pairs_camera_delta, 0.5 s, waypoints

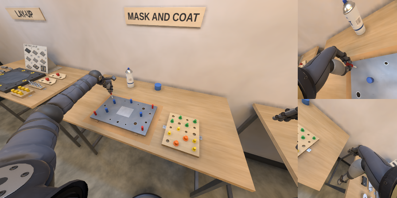R 478 110 354, 0 75 66, 31 -63 72, 96, tips 15 -12 123, 21 106 124, 4 106 125, -13 107 122, -28 104 102. L -310 -62 831, 0 75 66, 1 66 -75, 4, tips 15 -37 124, 24 -54 125, 5 -58 126, -10 -43 56, -22 -42 51. Base. Head 18 41. Camera 594, 0 -75 -66

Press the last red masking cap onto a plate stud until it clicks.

R: position x=+0 y=+0 z=+0 | L: position x=+0 y=+9 z=+9 grip=-4 thumb thumb_x=+0 thumb_y=-9 thumb_z=-3 index index_x=-1 index_y=+3 index_z=-1 middle middle_x=+0 middle_y=+7 middle_z=-3 ring ring_x=+0 ring_y=+0 ring_z=+0 little little_x=+1 little_y=+0 little_z=+1 | base forward=+0 left=+0 turn_left=+0.0
